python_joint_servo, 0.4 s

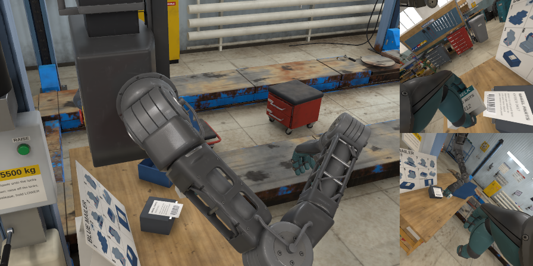R joints 34 46 -35 109 87 -82 -60, 462 -168 1238, 11 3 -99, -17 99 1, 43, tips 15 18 124, 21 75 125, 4 76 125, -13 76 122. L joints -27 39 -16 114 63 -63 -71, 227 197 974, -7 -1 -100, -6 100 0, 50, tips 14 -13 124, 21 -77 125, 4 -78 126, -12 -78 122. Torso joints 652. Base. Camera -95 -887 1879, 28 81 -51, 95 -32 1
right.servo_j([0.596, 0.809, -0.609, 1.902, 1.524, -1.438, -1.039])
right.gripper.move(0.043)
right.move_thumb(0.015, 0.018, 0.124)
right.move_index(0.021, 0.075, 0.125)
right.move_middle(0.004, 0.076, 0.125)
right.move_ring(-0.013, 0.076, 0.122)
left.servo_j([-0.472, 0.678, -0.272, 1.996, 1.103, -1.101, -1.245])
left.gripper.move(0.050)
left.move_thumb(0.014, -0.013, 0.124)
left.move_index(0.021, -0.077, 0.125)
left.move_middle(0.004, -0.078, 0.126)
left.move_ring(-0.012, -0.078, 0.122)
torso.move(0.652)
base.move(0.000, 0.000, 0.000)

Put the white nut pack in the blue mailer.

right.servo_j([0.599, 0.809, -0.609, 1.902, 1.524, -1.440, -1.037])
right.move_index(0.021, 0.076, 0.125)
left.servo_j([-0.740, 0.793, -0.100, 1.950, 1.331, -1.062, -1.497])
left.gripper.move(0.035)
left.move_thumb(0.015, -0.036, 0.120)
left.move_index(0.020, -0.064, 0.123)
left.move_middle(0.004, -0.070, 0.123)
left.move_ring(-0.012, -0.074, 0.121)
torso.move(0.651)
